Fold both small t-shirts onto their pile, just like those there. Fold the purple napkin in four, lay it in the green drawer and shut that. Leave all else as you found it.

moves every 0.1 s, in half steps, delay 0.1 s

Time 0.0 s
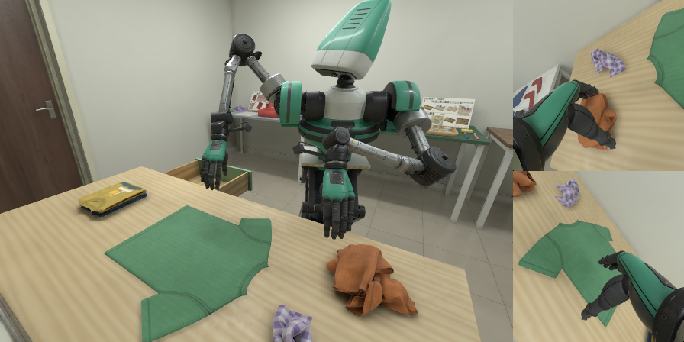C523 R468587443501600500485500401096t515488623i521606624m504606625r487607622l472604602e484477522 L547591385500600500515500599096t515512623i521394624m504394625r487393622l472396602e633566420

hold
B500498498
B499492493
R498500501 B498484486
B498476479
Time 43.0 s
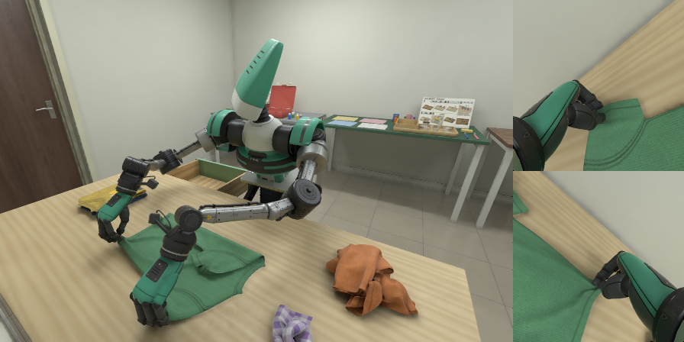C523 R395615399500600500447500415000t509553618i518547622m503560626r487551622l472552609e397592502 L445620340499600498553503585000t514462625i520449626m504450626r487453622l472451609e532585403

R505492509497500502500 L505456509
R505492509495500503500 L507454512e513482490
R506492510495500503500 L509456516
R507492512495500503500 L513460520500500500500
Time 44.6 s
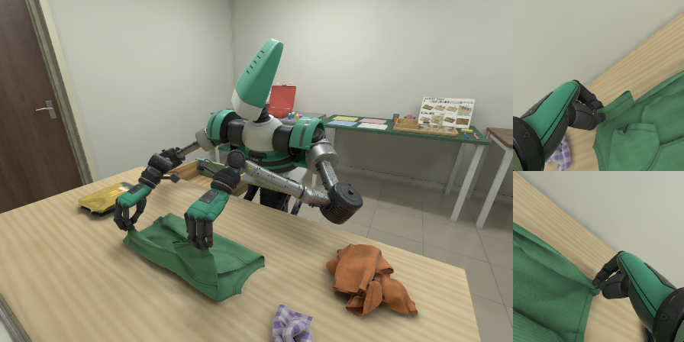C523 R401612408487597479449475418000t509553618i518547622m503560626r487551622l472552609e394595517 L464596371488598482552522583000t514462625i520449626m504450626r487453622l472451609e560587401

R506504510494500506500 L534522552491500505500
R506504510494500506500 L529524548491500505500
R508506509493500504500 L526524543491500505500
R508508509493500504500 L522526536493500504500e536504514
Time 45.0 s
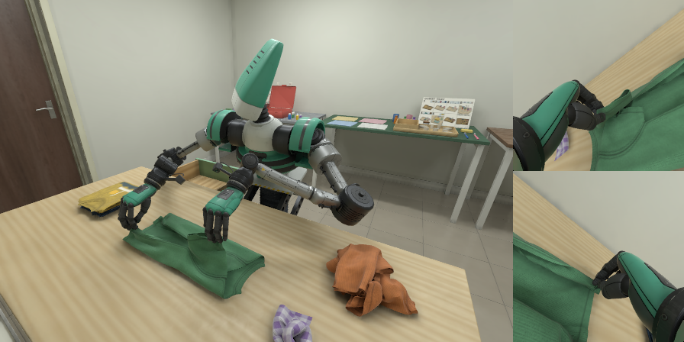C523 R402613410483595474450469419000t509553618i518547622m502560626r487551622l472552609e394596521 L471601382484595474551530581000t514462625i520449626m504450626r487453622l472451609e571591404

R508508509493500504500 L520528532493500504500e533504514
R505508509495500503500 L517530530493500504500e528508514
R504508507495500503500 L515534526495500503500
R503506505495500503500 L513530520497500502500
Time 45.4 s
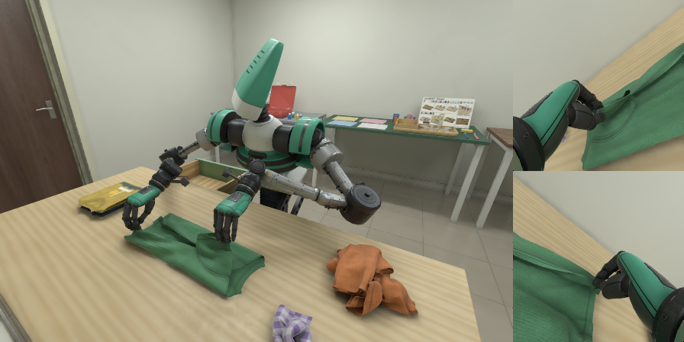C523 R404615412481593469450464421000t509553618i518547622m502560626r487551622l472552609e395597525 L475607388481593469549536579000t514462625i520449626m504450626r487453622l472451609e578592408

R503506505497500502500 L512526516497500502500
R502502503 L506514510
hold
L500500500
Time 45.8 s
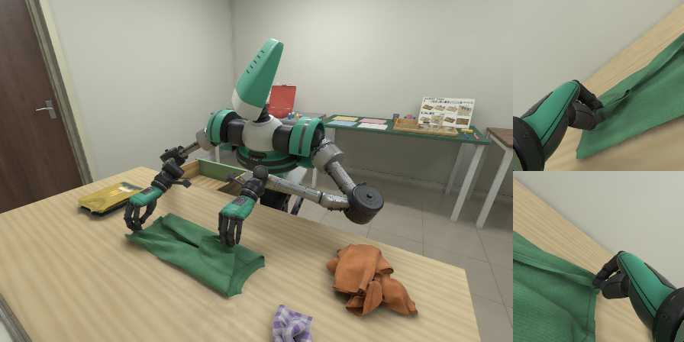C523 R404616412480592467451461422000t509553618i518547622m502560627r487551622l472552609e395597527 L477612391480592467549539578000t514462625i520449626m504450626r487453622l472451609e581594410

hold
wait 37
R503500505 L501502502
R506502510 L502506503
R508502514 L503510505
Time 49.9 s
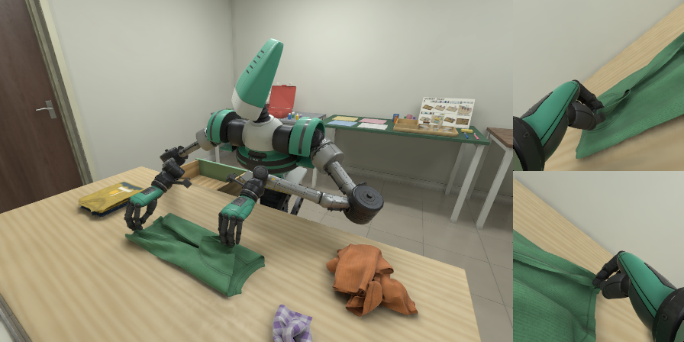C523 R404616413480592467451462422000t509553618i518547622m502560627r487551622l472552609e395597527 L477612391480592467549538578000t514462625i520449626m504450626r487453622l472451609e581594410

R509502516e495492512 L503512505
R512502516 L504514507
R511502515 L504514507
R511502515 L503510505
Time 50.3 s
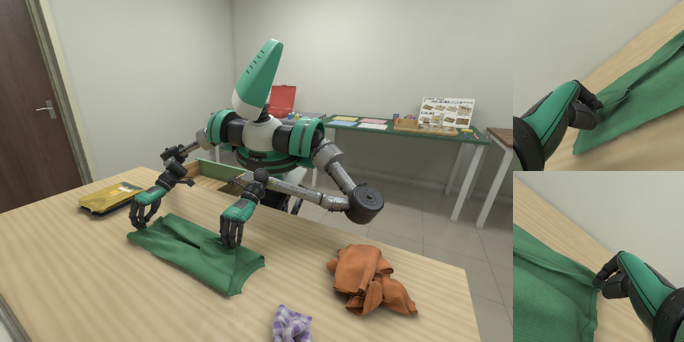C523 R407617416480592467451461422000t509553618i518547622m502560627r487551622l472552609e394596530 L478615392480592467549538578000t514462625i520449626m504450626r487453622l472451609e582595411

R507502512501500502500 L502506503
R504502507 L501504502
hold
hold
